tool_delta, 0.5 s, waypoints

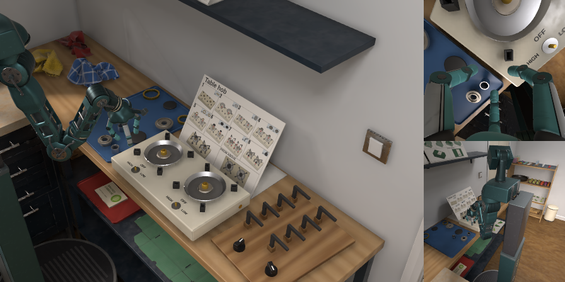R -316 1226 1536, 11 99 2, -63 8 -77, 61, tips 0 -43 152, 32 19 152, -32 18 152. Base. Camera 1343, 0 63 78, 100 0 0

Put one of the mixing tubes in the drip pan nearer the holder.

R418506546493491470498t500505500i501501500m499501500 B500500500
